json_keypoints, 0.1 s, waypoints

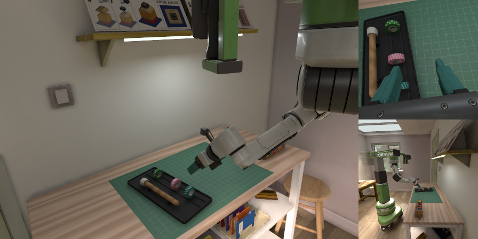R 716 172 108, 59 34 -73, 51 -86 0, 62. Base. Camera -29 368 582, 93 -17 -33, -19 -98 -5
{"arm": {"points": [645.2, 130.6, 196.0, 694.6, 207.2, 107.9, 736.5, 136.5, 108.2]}, "base": [0.0, 0.0, 0.000]}

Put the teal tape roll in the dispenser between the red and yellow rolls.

{"arm": {"points": [622.9, 164.2, 186.3, 670.3, 242.1, 98.1, 713.7, 172.2, 98.0]}, "base": [0.1, -0.1, 0.000]}
